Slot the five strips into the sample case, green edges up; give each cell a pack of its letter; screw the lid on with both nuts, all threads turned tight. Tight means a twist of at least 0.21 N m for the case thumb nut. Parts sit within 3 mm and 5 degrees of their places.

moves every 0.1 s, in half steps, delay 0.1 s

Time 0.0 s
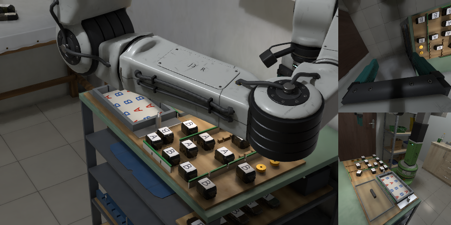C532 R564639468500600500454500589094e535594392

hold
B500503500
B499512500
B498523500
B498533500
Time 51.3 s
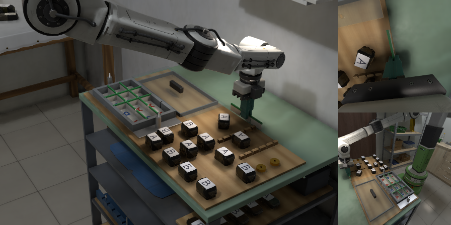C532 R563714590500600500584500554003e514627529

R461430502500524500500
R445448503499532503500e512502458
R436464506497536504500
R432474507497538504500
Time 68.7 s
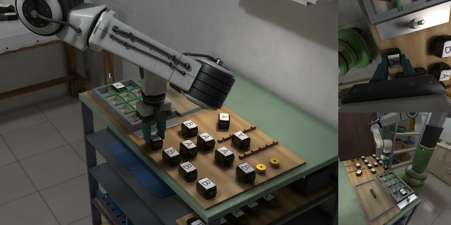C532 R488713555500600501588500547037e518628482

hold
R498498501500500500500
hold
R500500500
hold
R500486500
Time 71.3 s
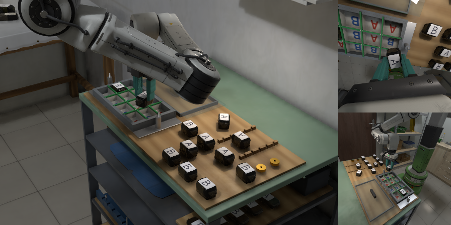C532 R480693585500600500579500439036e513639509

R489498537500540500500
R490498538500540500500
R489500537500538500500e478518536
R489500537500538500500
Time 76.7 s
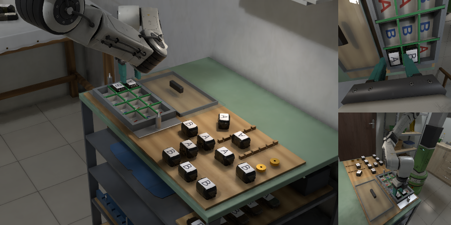C532 R467705638500600500416500446049e482643558

R545466410500502500500e546538414
R549484401
R552496398498502501500
R552500398
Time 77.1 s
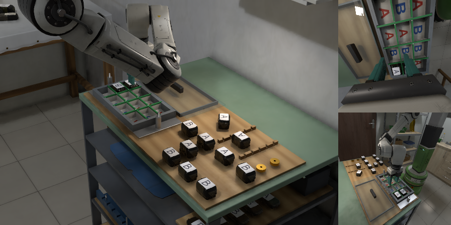C532 R476699620500600501415501447049e491649541

R552500398498502501500e530520400
R552500398e535508400
R552500398498502501500e529504398
R552502398e532494399
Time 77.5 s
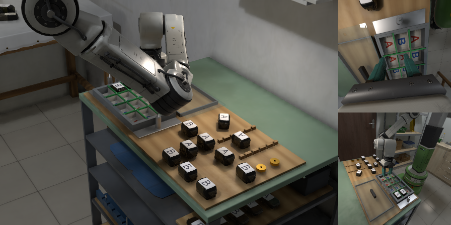C532 R487699599500600501415501448049e498654520

R552502398498502501500e527490397
R553500397
R552500398498502501500
R552500398
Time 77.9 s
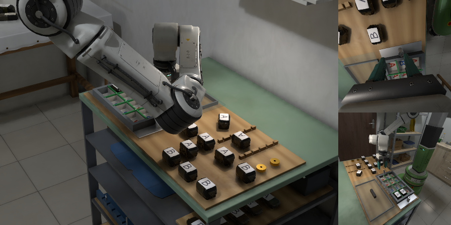C532 R497699578500600501414500449049e502653498

R552502398e502478398
R553504400497502499500e507464398
R552516402e494470404
R545528410498502501500
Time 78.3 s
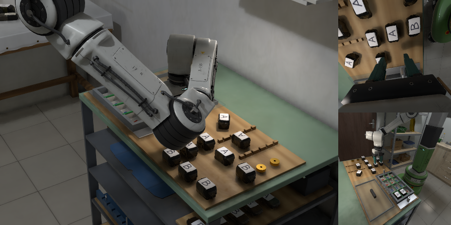C532 R508700556500600500413500450049e502649476

R529538438
R517540467
R506526490500500500500
R501508497
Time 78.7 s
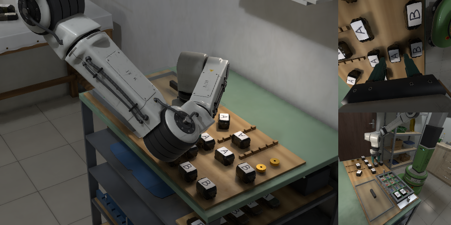C532 R513707545500600500413500451049e498648464

R500500500
hold
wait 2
R499510498
R499522498
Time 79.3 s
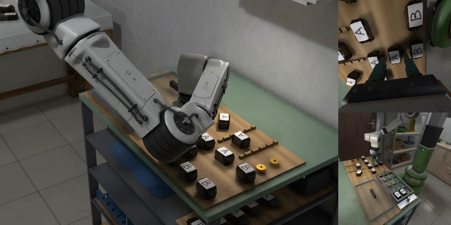C532 R514708545500600500413500451049e497648464

R499526498
R500522500
R500514500
hold
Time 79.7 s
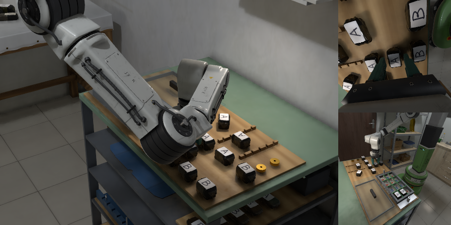C532 R513713545500600500413500451049e496650464

hold
R500498500500500500486
hold
hold
hold
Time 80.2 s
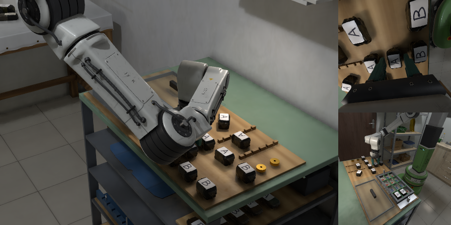C532 R513713545500600500413500451047e496650464

hold
R500500500500500500497
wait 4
R499476498
R498450501
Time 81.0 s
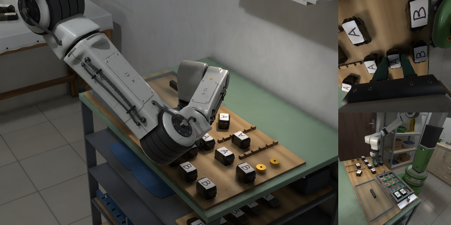C532 R513713545500600500413500451036e496650464

R493426508500494500500
R485420519500486500500
R478436527500476500500
R473462531500466500500
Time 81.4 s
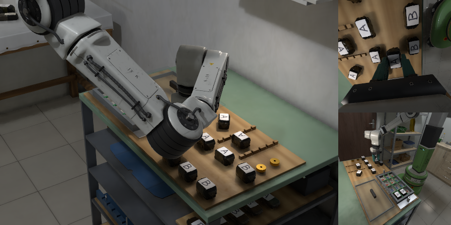C532 R512700547500600500415500447036e500645465

R471480532500462500500
R471488532500462500500
R471492532500462500500
R471492532500462500500
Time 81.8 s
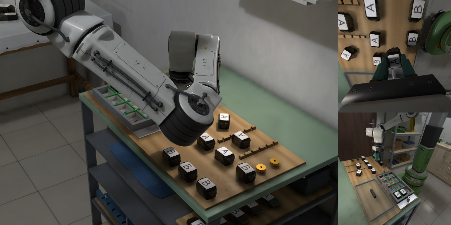C532 R506694553500600500432500427036e506642471

R471494532500462500500
R474496533501462502500
R472498534501462502500
R471498532500462500500
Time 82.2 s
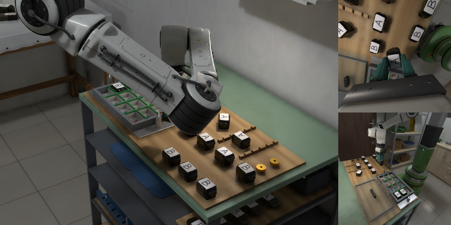C532 R501693560500600500455500411036e510639478

R471500532500462500500
R473500531500462500500
R471500532502462499500e509496540
R471498532502462499500e507496541
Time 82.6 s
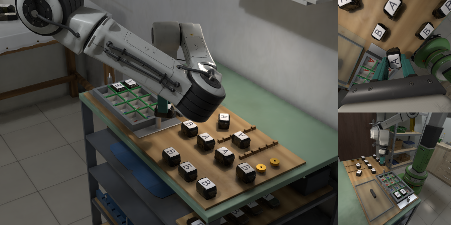C532 R495693567500600500481500402036e514637487

R472498534500462500500e508494543
R472498534500462500500
R471500532500462500500
R471500532500462500500
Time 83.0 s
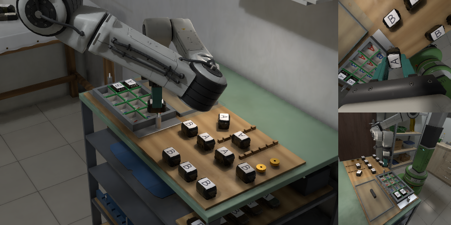C532 R489693574500600500509500400036e515635496

R471500532500460500500
R471498532500462500500
R471498532501462502500
R472498534501462502500
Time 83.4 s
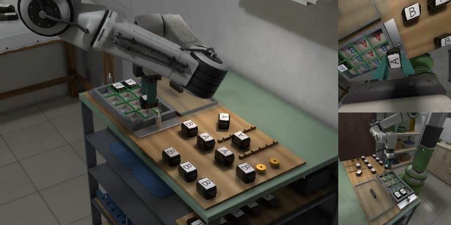C532 R483693581500600500537499407036e516633506

R472500534500462500500
R475500530502464499500
R482498518502478499500
R494498505500492500500
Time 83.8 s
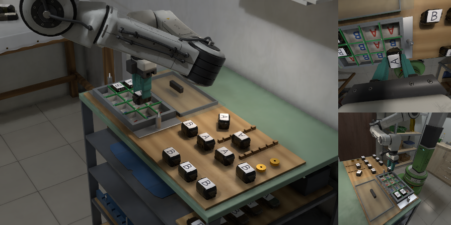C532 R477693588500600500561500421036e516630515

hold
hold
hold
R488500513500484500500
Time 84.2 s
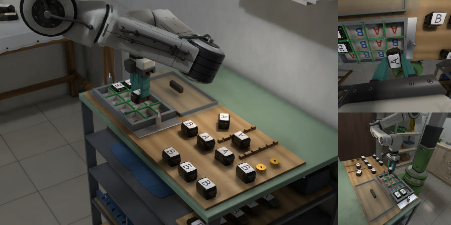C532 R477693589500600500564500423036e516630517

R478500527500468500500
R471500535500462500500
R471498532500462500500
R471498532500462500500
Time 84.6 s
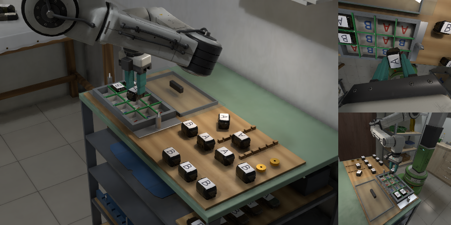C532 R472693595500600500579500438036e515628523

R471498532500462500500
R472500534500462500500
R472500534502462499500
R471498532503462501500
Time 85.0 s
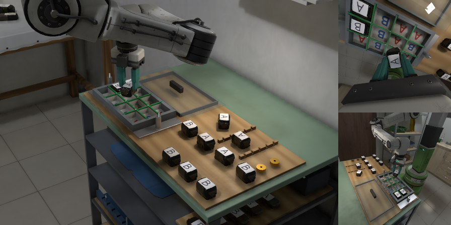C532 R466693602500600499593499463036e513626533

R471498532501462502500
R471498532500462500500
R471500532500462500500e478496540
R471500532500462500500e480496535
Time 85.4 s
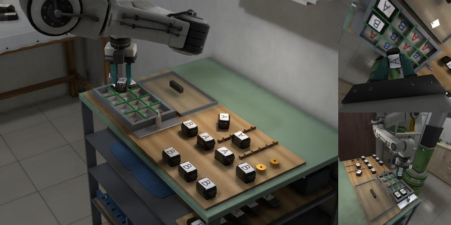C532 R460693609500600500599500490036e510623542

R473500531500462500500e477494539
R472498534502462499500
R472500534502462499500
R471502532500462500500
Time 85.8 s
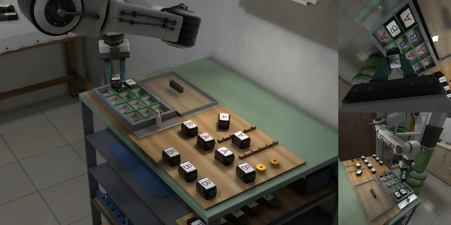C532 R455693616500600500598500518036e505622550

R471504532500462500500
R471510535501462502500
R471518535501464502500
R474530529500472500500
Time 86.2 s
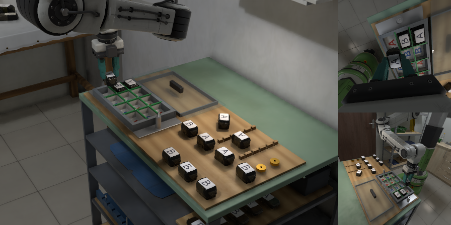C532 R449695623500600500590500545036e499621558

R481538521500484500500
R490528512502494499500
R497510504
hold
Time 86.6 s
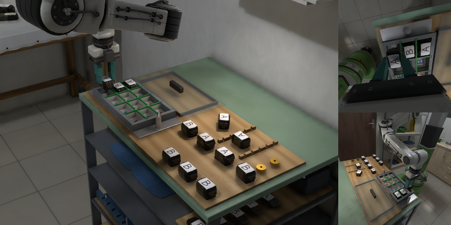C532 R445701627500600500584500554036e494623562

R502498499500500500500
hold
hold
R499500498
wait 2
R498506501
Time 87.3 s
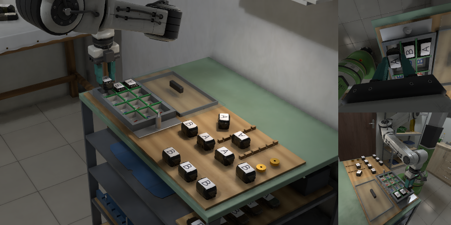C532 R446701627500600500584500554036e494623562

R496516502
R496528500
R497536499
R499536498
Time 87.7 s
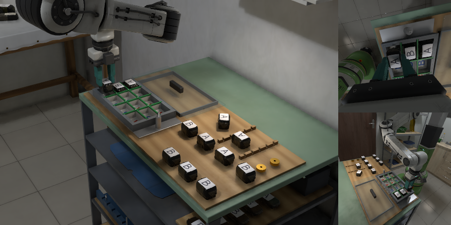C532 R445704627500600500584500554036e492625562

R500530500
R500518500
R503510501500500500503
hold
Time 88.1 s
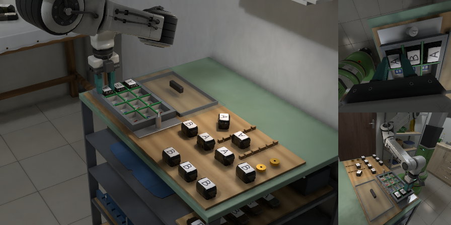C532 R445711627500600500584500554036e491628562

hold
hold
hold
hold
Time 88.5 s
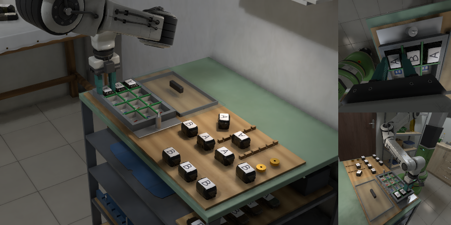C532 R445711627500600500584500554039e491628562

hold
R501476497
R504452496500504500510
R520446486500516500500
R530458476500528500500
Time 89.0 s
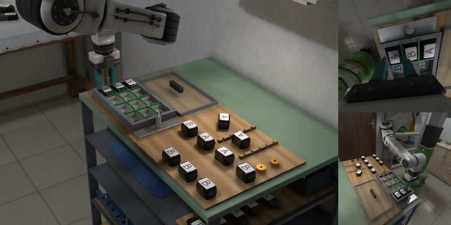C532 R446705626500600500586500552039e492625562

R534472474500536500500
R530484476498540501500e527506469
R529492478498540501500e522510469
R529494478500540500500e520510470
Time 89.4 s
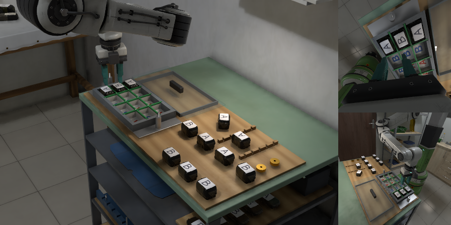C532 R453700621500600500596500528041e499624556

R527496478500538500500
R527498478500538500500
R529498478500540500500
R529498478500540500500
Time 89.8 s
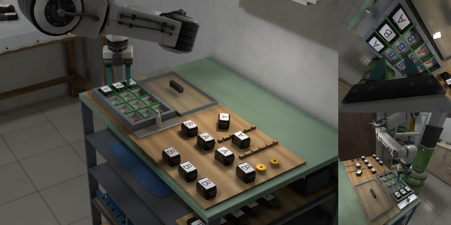C532 R459699616500600500600500499049e504626549

R529498477500538500500
R529500477500538500500
R529500478498540501500
R528500479498540501500
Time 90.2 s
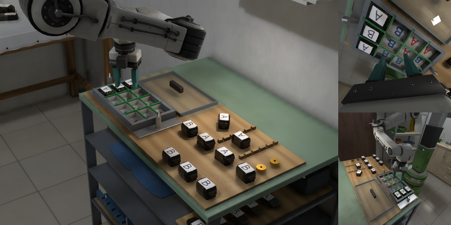C532 R465699611500600500596500471049e507627542

R529498478499538498500
R529500477499538498500
R529500477500538500500
R529500478500540500500
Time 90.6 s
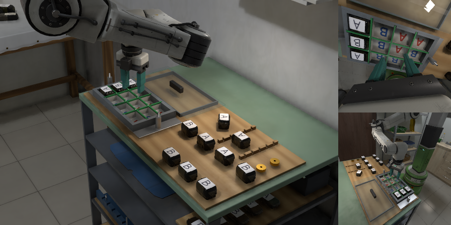C532 R471699607500600500583500445049e510629536

R529498478500540500500
R527500478500538500500
R529500477500538500500
R529500478500540500500
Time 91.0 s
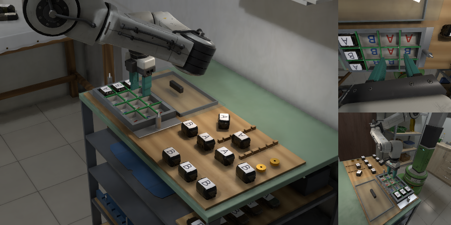C532 R477699602500600500564500424049e512631529

R529498478500540500500e503516465
R526500480500536500500
R516500487500522500500
hold
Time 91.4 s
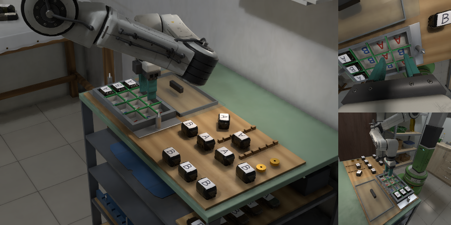C532 R483699598500600501541501409049e513634521

hold
hold
hold
R512498489500516500500
R524498481500532500500
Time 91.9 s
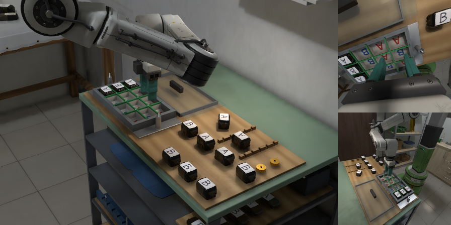C532 R483699597500600500540500408049e513634520

R529500478500540500500
R528500479500540500500
R529500477497540499500
R529500477498538501500
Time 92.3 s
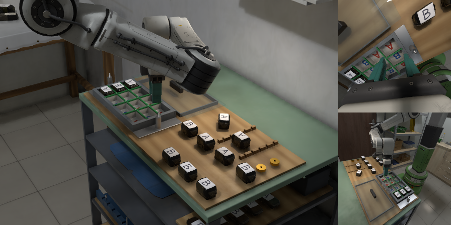C532 R489699593500600500512500401049e514636514

R529500478500538500500
R529498478500540500500
R529498478500540500500
R529500477500538500500
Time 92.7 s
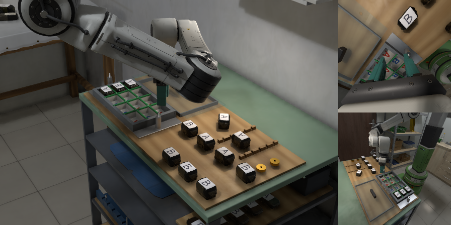C532 R495699588499600500483500401049e513638508

R529500477499538498500
R528500479499538498500
R529500478500540500500
R529500477500540500500
